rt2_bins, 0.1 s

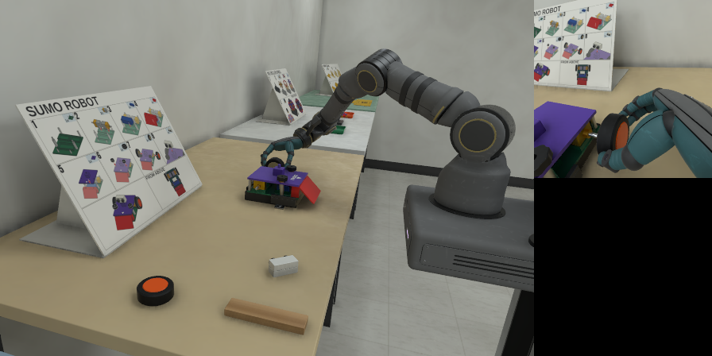R 533 -173 59, 1 78 -63, 100 -1 0, 49, tips 13 8 104, 17 69 105, 3 70 105. Base. Camera 263 868 378, 26 -91 -32, -96 -29 5

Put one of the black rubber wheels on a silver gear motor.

0 128 128 128 128 128 128 147 128 128 128 128 128 128 128 128 128 128 128 128
